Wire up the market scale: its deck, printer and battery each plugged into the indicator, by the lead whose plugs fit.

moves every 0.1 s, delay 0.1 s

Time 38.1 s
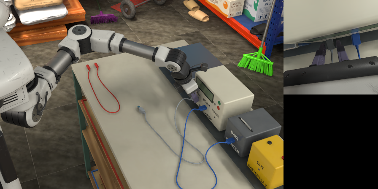C539 R550741537539590518538503407029e441682553

hold
hold
R490486496
R481474492500498501491
R476474494501490503500
R475486496501482505500
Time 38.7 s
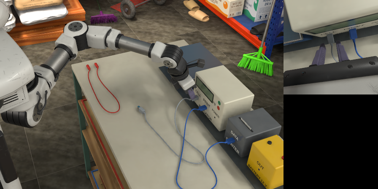C539 R544734535536591521543504410029e438676553

R475495499501475508500
R473499500502471509500
R473501500502470509500
R473502500502470510500
R474501500502469510500
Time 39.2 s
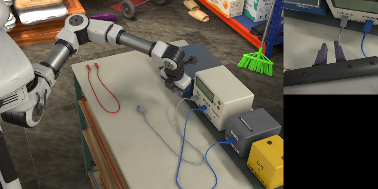C539 R530733535508593535579516441020e442668549

R473501498503469510500
R473500498503470509500
R473501498502470509500
R475502497502470510500
R475505497502470510500
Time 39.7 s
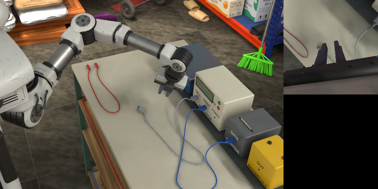C539 R516733534472590534594533491020e449667545

R475511496502470509500
R473517496502470509500e504501498
R474520496502471509500e504501498
R477518496502474508500
R482516496501479507500
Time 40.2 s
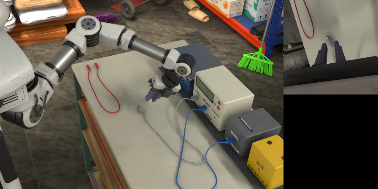C539 R503741532444582516579547539020e451670545

R487511498501484505500
R493506499
R498502500500497501500
hold
hold
